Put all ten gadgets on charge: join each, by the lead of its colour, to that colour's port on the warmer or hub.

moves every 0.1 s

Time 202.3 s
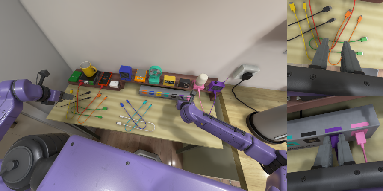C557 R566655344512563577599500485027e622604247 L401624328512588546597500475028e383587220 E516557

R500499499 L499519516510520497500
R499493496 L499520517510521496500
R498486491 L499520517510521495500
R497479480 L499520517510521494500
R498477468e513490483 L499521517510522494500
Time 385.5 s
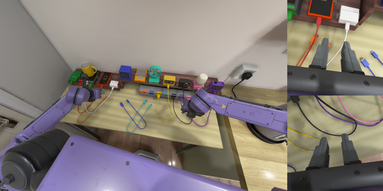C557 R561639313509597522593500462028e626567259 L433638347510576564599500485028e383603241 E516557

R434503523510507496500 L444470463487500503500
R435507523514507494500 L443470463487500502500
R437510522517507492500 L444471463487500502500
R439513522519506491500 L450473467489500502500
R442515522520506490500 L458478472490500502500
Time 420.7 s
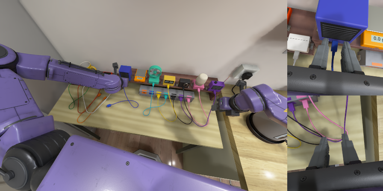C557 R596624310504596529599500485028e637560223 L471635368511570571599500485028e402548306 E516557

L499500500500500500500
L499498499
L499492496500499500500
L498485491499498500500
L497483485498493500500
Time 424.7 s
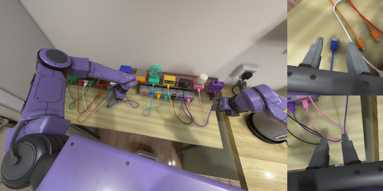C557 R596624310504595529599500485028e637560223 L446655337433569474464500593048e425563322 E516557

hold
L497504500500499500493
L494509499500498500500
L492515498500497500500
L492518498
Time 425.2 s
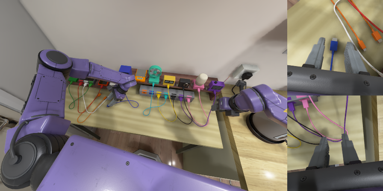C557 R596624310504595529599500485028e636560223 L445657337433570473463500593041e424565322 E516557

L494519498500498500500
L496517499
L499514499
L500510500
L500506500
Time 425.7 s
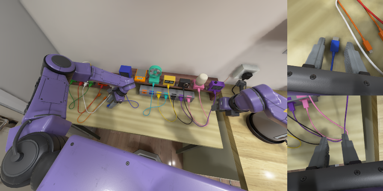C557 R596624310504595529599500485028e636560223 L443664336434569472461500592041e425569322 E516557

L500503500
hold
L500501500
L500501500500500500460
hold
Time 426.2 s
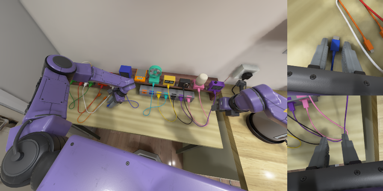C557 R596624310504595529599500485028e636560223 L443665336434570472461500592017e425570323 E516557

hold
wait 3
L500493499500502500500
L501485497500504500500
L504477493500509500500
L507475490500514500500
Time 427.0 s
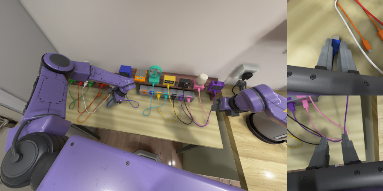C557 R596624310504596529599500485028e637560222 L444661335433570475465500594016e424567322 E516557

L511474488500520500500
L513474487500523500500
L515475487500525500500
L516477488500525501500
L517480489500525501500
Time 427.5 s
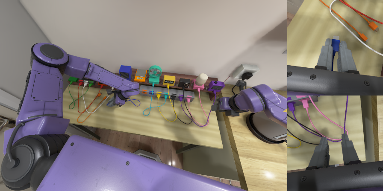C557 R596624310504596529599500485028e637560223 L449651330429570497495500600016e425557321 E516557

L519482491500525501500
L521484492499525500500
L523486493499525500500
L525488495500526500500
L526490496500526500500
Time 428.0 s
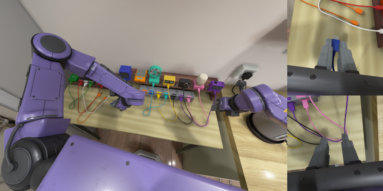C557 R596624310504596529599500485028e637560223 L457644327432570522531500595016e433550322 E516557

L528491497500526500500
L529493498500525500500
L530494499500525500500
L531496500500525500500
L531497502500525500500
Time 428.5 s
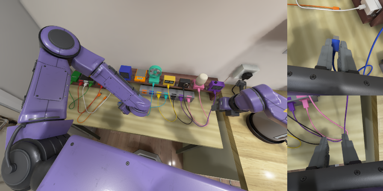C557 R596624310504595529599500485028e636560223 L469641327444569545563500578016e442546322 E516557

L531499504500526500500
L531501506500526499500e518492497
L531502508500526499500
L531504511500525500500
L531506513500525500500
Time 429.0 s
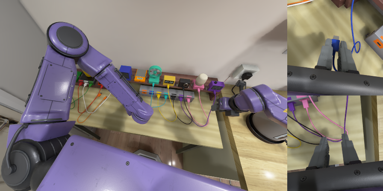C557 R596624310504595529599500485028e636560223 L482642329464570562586500551016e450543321 E516557

L531509515500526500500
L532510516500526500500
L533512517500526500500
L534512517500526500500
L538514516500526499500
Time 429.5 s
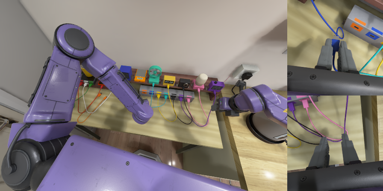C557 R596624310504595529599500485028e637560223 L495646336487569571599501517016e453545321 E516557

L541515514500525499500
L541516512500522499500
L538516509500518500500
L531514507500512500500
L523512505500507500500
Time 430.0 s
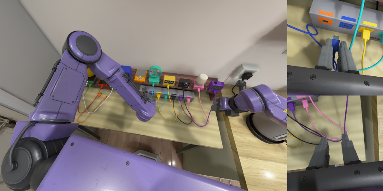C557 R596624310504595529599500485028e636560223 L511653341508569571599501488016e456550322 E516557

L515508504
L508505502
Le504499499
L501501500
hold
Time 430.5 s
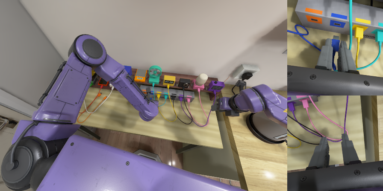C557 R596624310504596529599500485028e637560223 L515655342511569571599500485016e459552322 E516557

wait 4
L499500500
hold
hold
L500500505
L501500509
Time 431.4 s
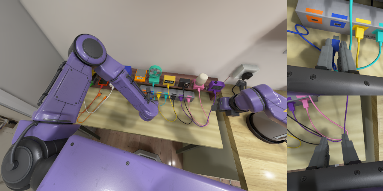C557 R596624310504595529599500485028e636560223 L515655342510569571599500485016e459551322 E516557

L501500513
L501500513
L501500512
L501500510
L501500508
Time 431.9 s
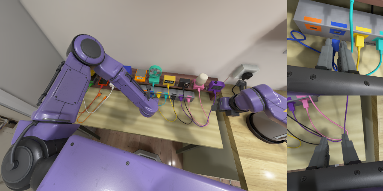C557 R596624310504595529599500485028e637560223 L515655347510570571599500485016e457552322 E516557

L501500508
L501500507
L501500508
L502500510501501499500
L502500514502501499500
